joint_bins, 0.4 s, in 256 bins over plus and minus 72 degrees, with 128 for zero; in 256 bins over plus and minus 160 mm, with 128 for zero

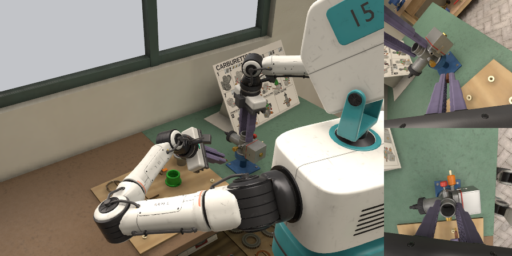R joints 104 6 -108 63 -70 82 -38, 544 -24 142, 0 0 -100, -100 -3 0, 34. L joints 52 54 -60 106 -82 49 -76, 498 90 104, 24 -75 -62, -86 14 -50, 7. Torso joints 388. Base. Camera -437 557 914, 78 -30 -55, -36 -93 1

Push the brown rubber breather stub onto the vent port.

128 128 128 128 128 128 128 0 104 128 142 123 162 111 114 0 128 128 128 128
